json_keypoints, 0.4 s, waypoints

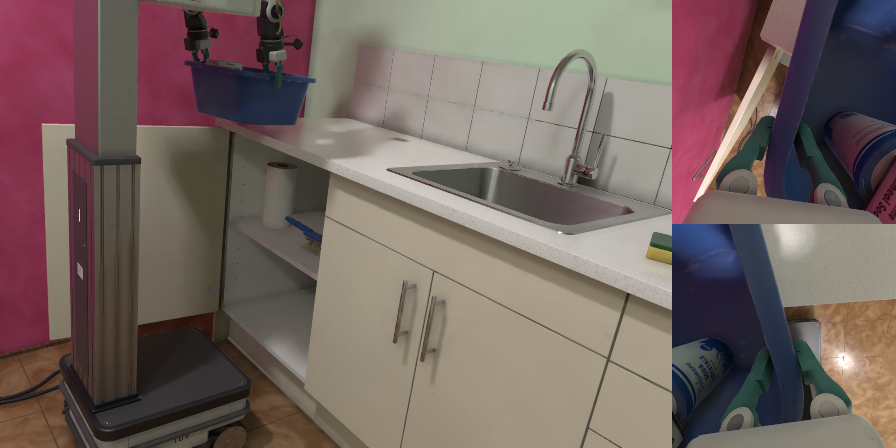R 335 29 915, 20 6 -98, 18 -98 -3, 18. L 273 357 911, 20 2 -98, 20 -98 2, 19. Camera -580 -1396 1054, 62 72 -31, 78 -61 12
{"right": {"points": [311.0, 21.3, 1031.7, 332.0, 47.8, 915.0, 339.0, 10.1, 914.0]}, "left": {"points": [248.4, 353.7, 1028.4, 276.5, 337.5, 911.2, 268.9, 375.8, 910.6]}}

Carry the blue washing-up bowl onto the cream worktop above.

{"right": {"points": [404.5, -47.1, 1022.6, 429.7, -34.9, 905.5, 431.3, -55.0, 905.5]}, "left": {"points": [382.2, 285.4, 1021.1, 408.8, 277.8, 903.9, 407.2, 297.8, 904.0]}}
